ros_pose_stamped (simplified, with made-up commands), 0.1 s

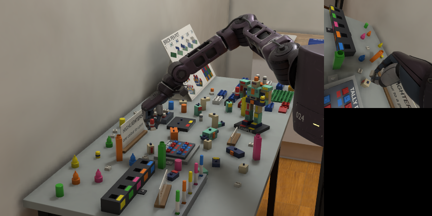R 331 -516 886, 0 3 -100, 99 -11 0, 4, tips 12 28 105, 14 50 106, 6 38 53, -8 36 47, -19 35 43. Base. Camera 915 907 1519, -37 -86 -35, -92 40 1
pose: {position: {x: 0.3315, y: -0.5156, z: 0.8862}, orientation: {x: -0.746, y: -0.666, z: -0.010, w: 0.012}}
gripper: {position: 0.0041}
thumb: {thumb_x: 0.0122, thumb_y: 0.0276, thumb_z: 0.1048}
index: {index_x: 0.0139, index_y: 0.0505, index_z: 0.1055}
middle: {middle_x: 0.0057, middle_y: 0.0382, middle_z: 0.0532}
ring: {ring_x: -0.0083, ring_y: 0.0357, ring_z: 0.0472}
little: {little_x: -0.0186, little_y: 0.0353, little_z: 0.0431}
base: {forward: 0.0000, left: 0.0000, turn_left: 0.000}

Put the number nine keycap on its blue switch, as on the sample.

pose: {position: {x: 0.3086, y: -0.5106, z: 0.8759}, orientation: {x: -0.787, y: -0.616, z: 0.014, w: -0.007}}
gripper: {position: 0.0000}
thumb: {thumb_x: 0.0142, thumb_y: 0.0436, thumb_z: 0.0988}
index: {index_x: 0.0156, index_y: 0.0358, index_z: 0.0998}
middle: {middle_x: 0.0057, middle_y: 0.0381, middle_z: 0.0538}
ring: {ring_x: -0.0086, ring_y: 0.0353, ring_z: 0.0478}
little: {little_x: -0.0179, little_y: 0.0347, little_z: 0.0436}
base: {forward: -0.0001, left: 0.0000, turn_left: 0.000}
